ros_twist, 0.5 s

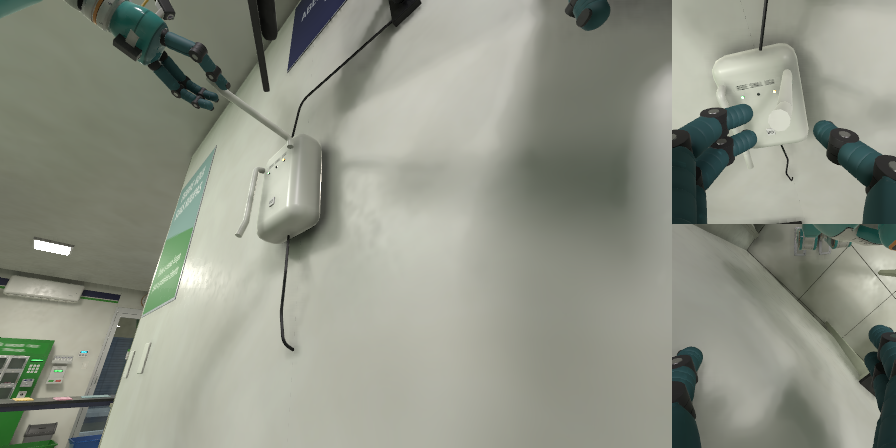R 261 -242 1370, 0 0 -100, 0 100 0, 126, tips 0 -75 146, 12 74 147, -12 74 147. L 490 215 1589, 71 -69 -16, -70 -67 -26, 46, tips 0 32 146, 12 -32 147, -12 -29 147. Camera 175 0 1156, 88 0 47, 1 -100 0

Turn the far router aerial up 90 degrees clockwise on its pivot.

right_twist: {linear: {x: 0.000, y: 0.000, z: 0.000}, angular: {x: 0.00, y: 0.00, z: 0.00}}
right_gripper: {position: 0.126}
right_thumb: {thumb_x: 0.000, thumb_y: 0.000, thumb_z: 0.000}
right_index: {index_x: 0.000, index_y: 0.000, index_z: 0.000}
right_middle: {middle_x: 0.000, middle_y: 0.000, middle_z: 0.000}
left_twist: {linear: {x: -0.049, y: 0.051, z: 0.014}, angular: {x: -0.03, y: -0.03, z: 0.00}}
left_gripper: {position: 0.060}
left_thumb: {thumb_x: 0.000, thumb_y: 0.000, thumb_z: 0.000}
left_index: {index_x: 0.000, index_y: 0.000, index_z: 0.000}
left_middle: {middle_x: 0.000, middle_y: 0.000, middle_z: 0.000}
